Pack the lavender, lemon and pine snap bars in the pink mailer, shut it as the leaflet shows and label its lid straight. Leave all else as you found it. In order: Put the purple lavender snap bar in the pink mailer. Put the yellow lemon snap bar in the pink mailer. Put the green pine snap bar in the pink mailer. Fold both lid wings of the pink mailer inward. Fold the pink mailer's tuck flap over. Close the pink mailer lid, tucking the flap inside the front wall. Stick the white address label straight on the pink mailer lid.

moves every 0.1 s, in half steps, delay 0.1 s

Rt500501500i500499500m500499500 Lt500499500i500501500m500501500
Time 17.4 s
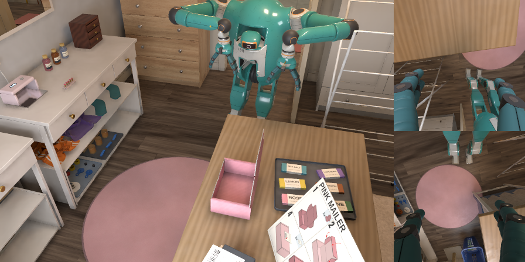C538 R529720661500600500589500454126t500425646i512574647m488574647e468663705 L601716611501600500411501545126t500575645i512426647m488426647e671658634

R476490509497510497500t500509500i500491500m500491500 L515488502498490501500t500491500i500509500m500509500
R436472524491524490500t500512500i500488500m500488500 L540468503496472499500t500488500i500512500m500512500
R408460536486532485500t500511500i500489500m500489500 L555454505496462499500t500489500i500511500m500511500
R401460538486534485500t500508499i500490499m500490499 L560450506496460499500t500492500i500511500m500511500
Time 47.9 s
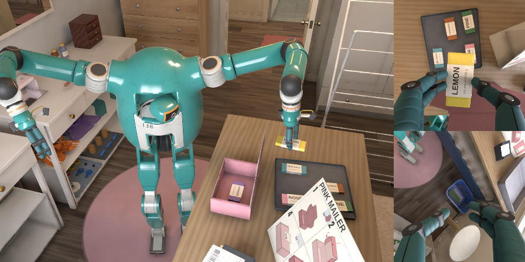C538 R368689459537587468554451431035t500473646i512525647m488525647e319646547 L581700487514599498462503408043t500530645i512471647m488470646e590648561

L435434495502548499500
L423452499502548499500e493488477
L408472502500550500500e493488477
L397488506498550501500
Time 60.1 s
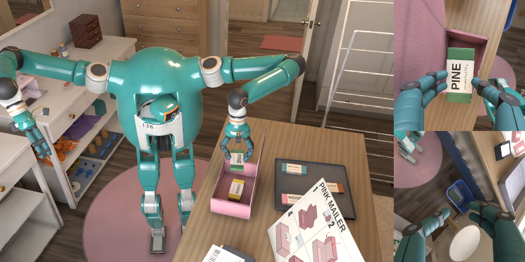C538 R368689459537587468554451431035t500473646i512525647m488525647e319646547 L534721485502599486401504513043t500530645i512471646m488471646e588655541

L508614501500526500500
L506568500498516501500
L503524500
hold
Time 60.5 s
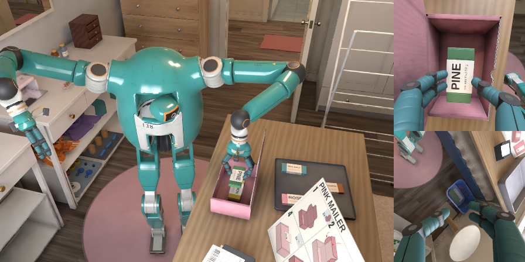C538 R368689459537587468554451431035t500473646i512525647m488525647e319646547 L535740485500599485404504529043t500530645i512471646m488471646e590663540

hold
L502544499
L502586499
L500582500
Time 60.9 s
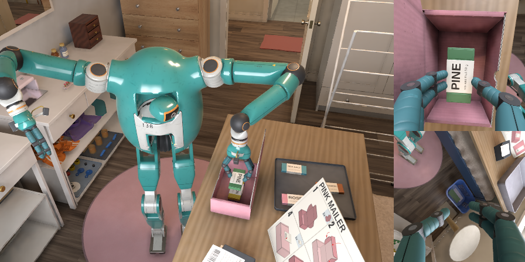C538 R368689459537587468554451431035t500473646i512525647m488525647e319646547 L535749485500599485404504528043t500530645i512471646m488471646e589668538

L499550498
L498524501
hold
hold
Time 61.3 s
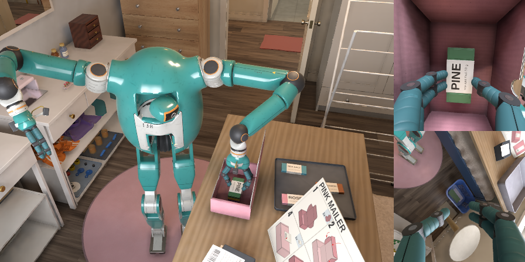C538 R368689459537587468554451431035t500473646i512525647m488525647e319646547 L535756485500599485404504528043t500530645i512471646m488471646e589671537

hold
Lt500488497i500510498m500510498
Lt500496499i500503499m500503499
Lt500501500i500499500m500499500
Lt500502500i500498500m500498500
Lt500503500i500497500m500497500
L500502500t500504500i500496500m500496500
Lt500506500i500494500m500494500
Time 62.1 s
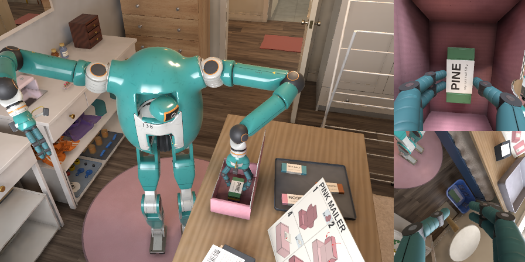C538 R368689459537587468554451431035t500473646i512525647m488525647e319646547 L535756485500599485404504528048t500533645i512468646m488468646e589671537

hold
hold
hold
L502492499e499488498
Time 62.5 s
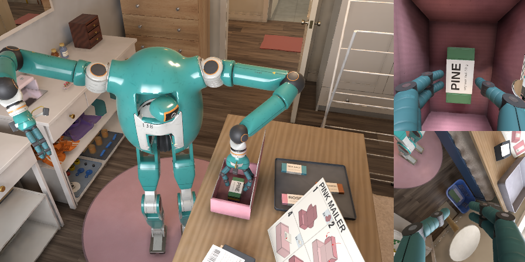C538 R368689459537587468554451431035t500473646i512525647m488525647e319646547 L535756485500599485404504528058t500538645i512463646m488463646e589672537

L500458500
L498422501
L491406502
L487410503
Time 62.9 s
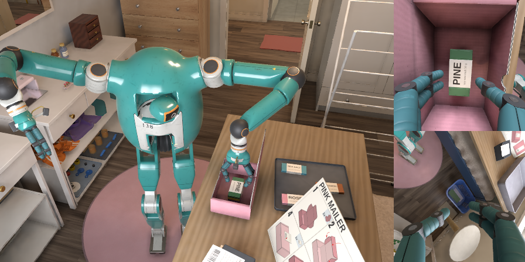C538 R368689459537587468554451431035t500473646i512525647m488525647e319646547 L535745485500599485404504528059t500539645i512463646m488463646e589664540

L490446503
L496482501
hold
hold
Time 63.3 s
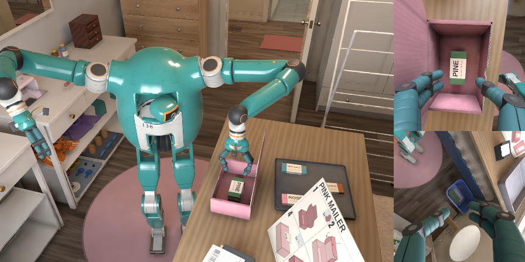C538 R368689459537587468554451431035t500473646i512525647m488525647e319646547 L533735486500599485404504528059t500539645i512463646m488463646e589661540

E498500
E482501
E453504
E418507
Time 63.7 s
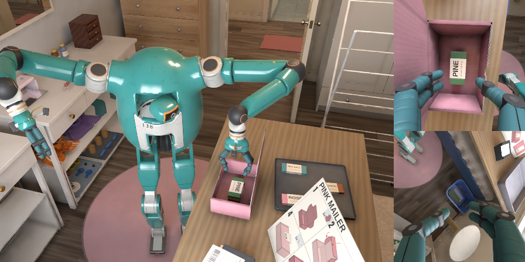C538 R368689459537587468554451431035t500473646i512525647m488525647e319646547 L533735486500599485404504528059t500539645i512463646m488463646e589661540

E390510
E375511
E378511
E398509
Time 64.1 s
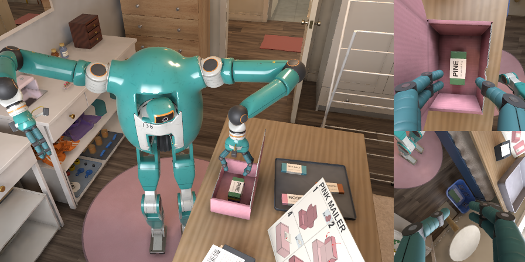C538 R368689459537587468554451431035t500473646i512525647m488525647e319646547 L533735486500599485404504528059t500539645i512463646m488463646e589661540

E432506
hold
hold
hold
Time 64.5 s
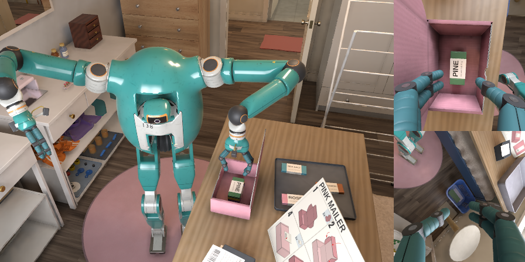C538 R368689459537587468554451431035t500473646i512525647m488525647e319646547 L533735486500599485404504528059t500539645i512463646m488463646e589661540

hold
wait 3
B500499503
B501496509
B502492518
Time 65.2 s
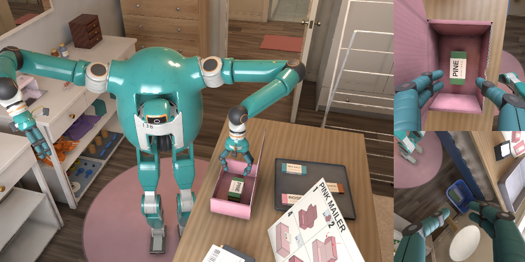C538 R368689459537587468554451431035t500473646i512525647m488525647e319646547 L533736486500599485404504528059t500539645i512463646m488463646e589661540

B503488527
B503485535
B504481542
B505478549
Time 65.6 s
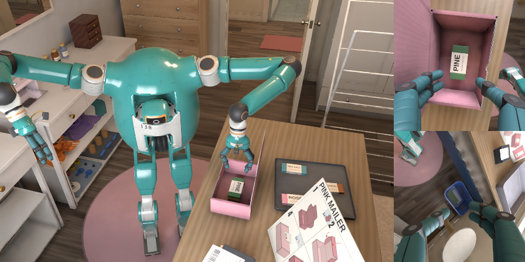C538 R373689450540587471560452437035t500473646i512525647m488525647e315646530 L535736492501599485402504519059t500539645i512463646m488463646e585661553

B506476556
B507473562
B508471568
L500500500 B508469573
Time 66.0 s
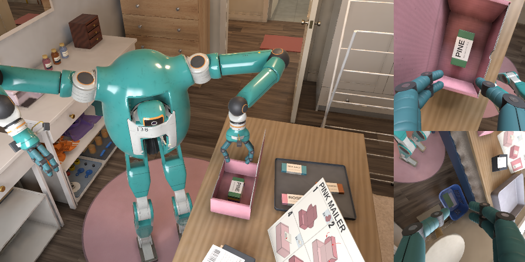C538 R384689434544587479570452448035t500473646i512525647m488525647e313646501 L536736503504599485400504502059t500539645i512463646m488463646e574661573

B509467577
B509465580
B510465581
B510465583
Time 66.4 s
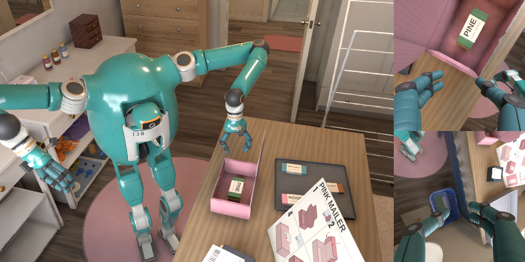C538 R400689418548587488579452463035t500473646i512525647m488525647e316646474 L535735517507599486402504481059t500539645i512463646m488463646e560661591

B510464583
B510465581
B509465581
B509467578
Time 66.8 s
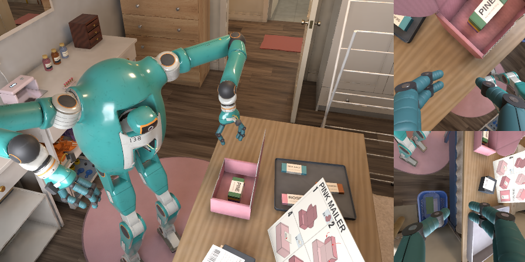C538 R424689403549587501586452484035t500473646i512525647m488525647e329646436 L530735533510599489409504458059t500539645i512463646m488463646e536661610

B509468575
B508469571
B507471566
B506474559
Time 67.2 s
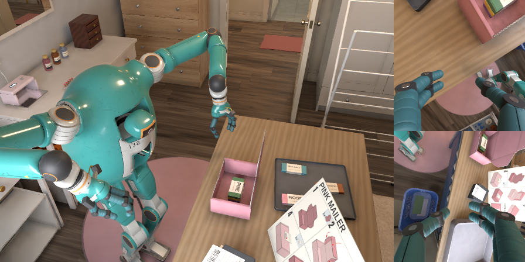C538 R448689395548587512587452504035t500473646i512525647m488525647e348646406 L522735545512599491421504438059t500539645i512463646m488463646e510661623

B506477553
B505480547
B504483540
B503487531
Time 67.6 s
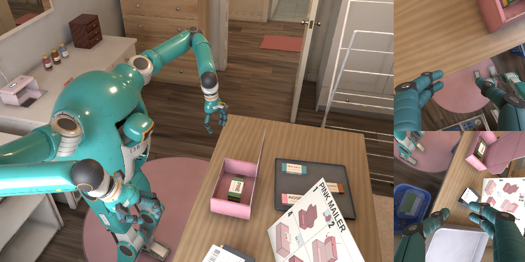C538 R468689393545587520585452520035t500473646i512525647m488525647e369646384 L514735554514599494434504425059t500539645i512463646m488463646e487661628

B502490523
B501494515
hold
hold
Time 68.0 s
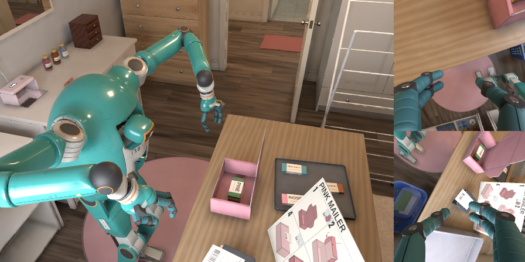C538 R475689393544587523584451525035t500473646i512525647m488525647e375646380 L511735557514599494439504421059t500539645i512463646m488463646e480661629

hold
hold
hold
R524506524489472491500 L517480482495514497500t500497500i500503500m500503500
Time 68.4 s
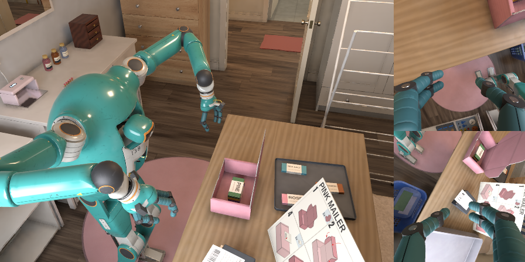C538 R475689394544587523584451525035t500473646i512525647m488525647e375646380 L511736557514599494439504421059t500539645i512463646m488463646e481661629

R550514551479442481500 L535462464491528497500t500488500i500512500m500511500
R562520562474432479500 L543458457489532497500m500512500
R560522558474432479500 L543460457489534497500t500498500i500502500m500502500
R560520558474430477500 L543460457489534497500t500493499i500506499m500506499
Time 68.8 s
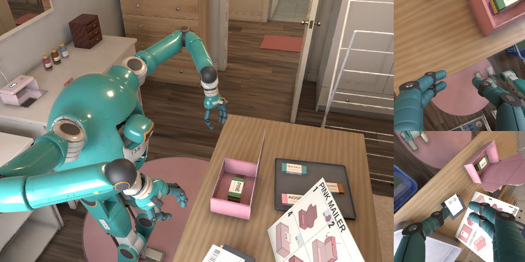C538 R483692402544586527565449557035t500473646i512525647m488525647e384650377 L517729551514598487427501432043t500530645i512471647m488470646e483661627

R560520558476432476500 L541460458489532497500t500498500i500501500m500501500
R561520560476432478500 L541460458489532497500t500492498i500507499m500506499
R559520561474432479500e585530503 L542462459489532497500t500499501i500501501m500502501
R561522560474432479500e585528509 L544460459489534497500t500496500i500503500m500503500
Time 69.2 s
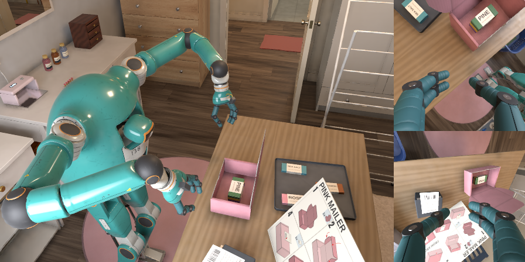C538 R497696415542584534518456588035t500473646i512525647m488525647e401658375 L526721541511596476412498452035t500526645i512474646m488474646e488661623

R560520558474432479500e586528515 L542462459489534497500t500502501i500499501m500499501
R561520560474432477500 L541460458489532497500m500499500
R560522558474434479500 L541464458489532497500i500499500
R565518553479432479500 L548466460489534497500
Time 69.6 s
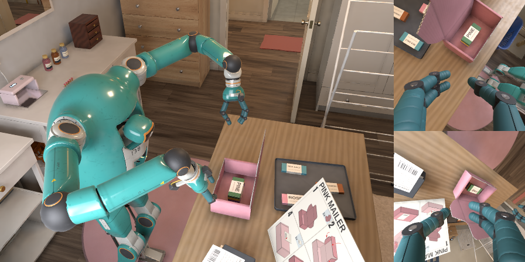C538 R511702430536585538459478588035t500473646i512525647m488525647e425666380 L536711531504593465402496479033t500525645i512475647m488475646e496663613

R570518541481432481500 L555474462489534497500
R579518525484434484500 L566490462487534498500
R587514508488436487500 L573500466486536496500
R575510499493448492500e580502567 L567508473491530497500
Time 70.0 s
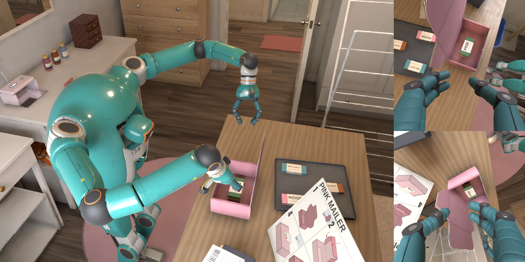C538 R525705438528586543423494563035t500473646i512525647m488525647e440670388 L547706523496590457400497502034t500526645i512475647m488475646e502666604

R561506493496460495500e566492563 L557510480492524496500
R555502489498466494500e562490569 L548510485492520496500
R548506491499470496500 L542512487493516498500
R530502495497482497500 L527506492497510499500
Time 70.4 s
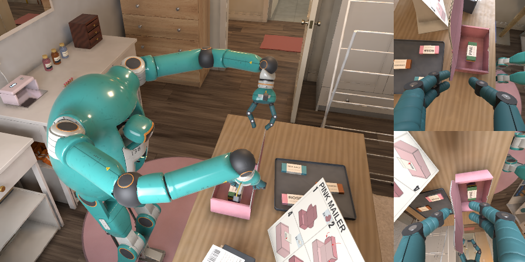C538 R539707437516586548406499534035t500473646i512525647m488525647e456670403 L560708518489587453402499522034t500526645i512475647m488475646e508670589

hold
R499500498
hold
R500500500
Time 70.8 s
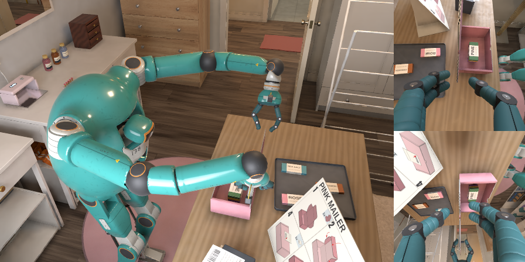C538 R542707436513587548403500526035t500473646i512525647m488525647e461669409 L563708517487587452404500527034t500526645i512475647m488475646e509670584

hold
R502502499 L502502499
R502504499 L502502499
R500506500
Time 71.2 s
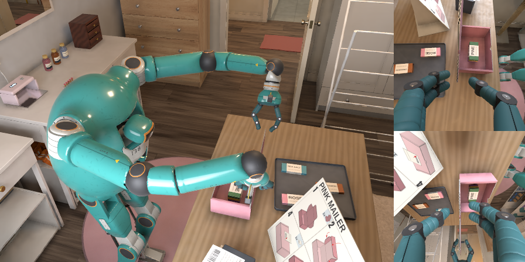C538 R543708436513587548403500526035t500473646i512525647m488525647e461669409 L564709517487587452404500526034t500526645i512475647m488475646e509670584

hold
R500500500
hold
R501502502t500504500i500497500m500497500 L499504498t500497500i500503500m500503500
R502516506500502500500t500506500i500495500m500495500 L498524486500502500500t500496500i500505500m500505500
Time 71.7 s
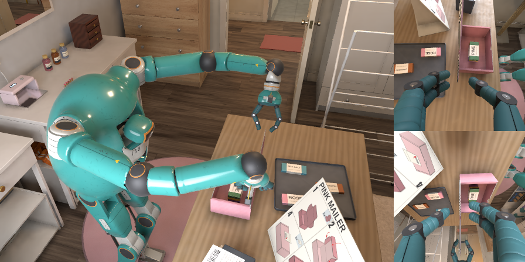C538 R543708436513587548403500526035t500473646i512525647m488525647e461669409 L564709517487587452404500526034t500526645i512475647m488475646e509670584

R504532513500506500500t500506500 L497546471500504500500t500496500
R507538517t500506500i500495500m500495500 L497552470500504500500t500496500i500505500m500505500
R507534517t500506500i500495500m500495500 L496542474t500496500i500505500m500505500
R504522511t500506500i500495500m500495500 L496524487t500496500i500505500
